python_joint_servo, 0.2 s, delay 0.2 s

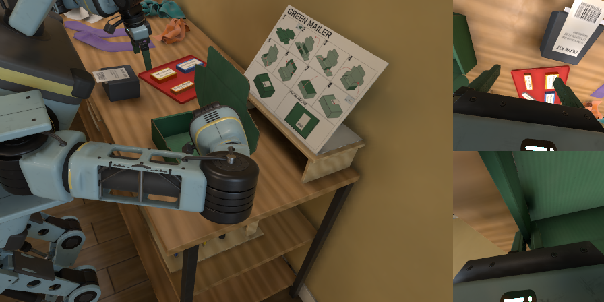R joints 121 40 -107 112 63 -70 79, 540 -169 50, 38 0 -92, 0 100 0, 9. L joints 109 63 -67 124 86 -100 58, 450 294 178, 17 1 -98, 1 100 1, 110. Torso joints 387. Base. Camera 99 -773 747, 44 62 -65, 87 -49 12
right.servo_j([2.111, 0.696, -1.862, 1.954, 1.108, -1.213, 1.383])
right.gripper.move(0.009)
left.servo_j([1.908, 1.100, -1.167, 2.162, 1.500, -1.748, 1.013])
left.gripper.move(0.110)
torso.move(0.387)
base.move(0.000, 0.000, 0.000)

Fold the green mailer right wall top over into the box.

right.servo_j([2.112, 0.696, -1.861, 1.955, 1.109, -1.214, 1.384])
right.gripper.move(0.008)
left.servo_j([1.907, 1.101, -1.166, 2.163, 1.501, -1.748, 1.013])
base.move(0.014, 0.011, 0.000)
